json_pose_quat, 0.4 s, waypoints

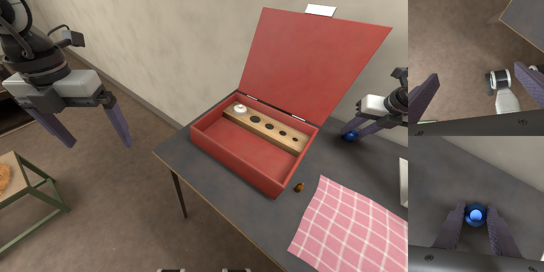R 538 -520 31, 32 -13 -94, -38 -93 0, 37. L 400 251 149, 0 0 -100, 0 -100 0, 128. Head 0 48. Camera 149 0 444, 67 0 -74, 0 -100 0
{"right": {"position": [0.538, -0.520, 0.031], "rotation": [0.032, 0.967, -0.190, 0.170], "gripper": 0.037}, "left": {"position": [0.400, 0.251, 0.149], "rotation": [0.000, -1.000, 0.000, 0.000], "gripper": 0.128}, "head": [-0.002, 0.836]}

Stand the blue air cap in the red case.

{"right": {"position": [0.533, -0.510, 0.051], "rotation": [0.032, 0.967, -0.186, 0.170], "gripper": 0.035}, "left": {"position": [0.399, 0.249, 0.149], "rotation": [0.000, -1.000, -0.005, 0.000]}}
